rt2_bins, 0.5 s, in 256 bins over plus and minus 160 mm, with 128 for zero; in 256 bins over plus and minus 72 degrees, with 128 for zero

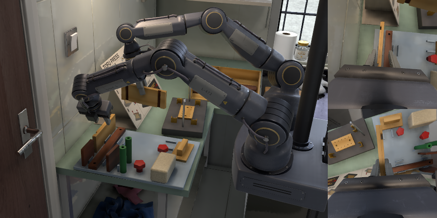R 550 -2 999, -32 3 -95, 5 100 1, 14. L 653 135 916, 6 -57 -82, -99 -11 0, 36. Base. Camera 2 1231 1598, 32 -84 -45, -93 -37 3

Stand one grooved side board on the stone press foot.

0 115 93 123 128 128 165 232 132 127 126 130 129 128 172 128 128 128
